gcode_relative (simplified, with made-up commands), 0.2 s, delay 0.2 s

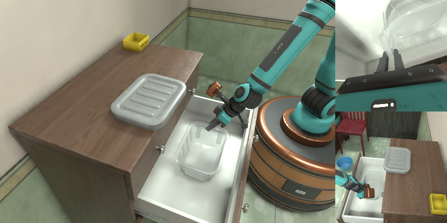R 627 -86 100, 46 -29 -84, 70 70 14, 16. Camera 1083 500 816, -30 -69 -66, -92 39 1

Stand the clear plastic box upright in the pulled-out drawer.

G91 G1 X0.0 Y0.3 Z-0.4 A-0.2 B0.2 C0.0 S50.0
